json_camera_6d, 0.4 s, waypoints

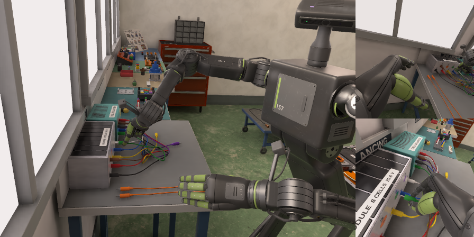R -209 92 1161, -48 83 28, -10 -37 92, 1, tips 16 35 124, 17 58 125, 6 45 63, -10 43 56, -22 42 51. L 66 163 729, -38 19 91, 92 18 34, 96, tips 15 12 123, 21 -106 124, 4 -106 125, -13 -107 122, -28 -104 102. Base. Camera 602, 6 -93 -36
{"right": {"position": [-0.209, 0.092, 1.161], "rotation": [-0.869, -0.420, -0.261, -0.098, -0.371, 0.924], "gripper": 0.001, "thumb": [0.016, 0.035, 0.124], "index": [0.017, 0.058, 0.125], "middle": [0.006, 0.045, 0.063], "ring": [-0.010, 0.043, 0.056], "little": [-0.022, 0.042, 0.051]}, "left": {"position": [0.066, 0.163, 0.729], "rotation": [0.094, -0.965, 0.246, 0.922, 0.178, 0.344], "gripper": 0.096, "thumb": [0.015, 0.012, 0.123], "index": [0.021, -0.106, 0.124], "middle": [0.004, -0.106, 0.125], "ring": [-0.013, -0.107, 0.122], "little": [-0.028, -0.104, 0.102]}, "base": [0.000, 0.000, 0.000]}

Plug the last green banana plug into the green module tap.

{"right": {"position": [-0.210, 0.096, 1.162], "rotation": [-0.868, -0.422, -0.263, -0.099, -0.372, 0.923], "gripper": 0.000, "thumb": [0.019, 0.053, 0.118], "index": [0.019, 0.041, 0.119], "middle": [0.006, 0.045, 0.063], "ring": [-0.010, 0.043, 0.056], "little": [-0.022, 0.042, 0.051]}, "left": {"position": [0.066, 0.164, 0.729], "rotation": [0.093, -0.964, 0.247, 0.922, 0.177, 0.343], "gripper": 0.096, "thumb": [0.015, 0.012, 0.123], "index": [0.021, -0.106, 0.124], "middle": [0.004, -0.106, 0.125], "ring": [-0.013, -0.107, 0.122], "little": [-0.028, -0.104, 0.102]}, "base": [0.000, 0.000, 0.000]}
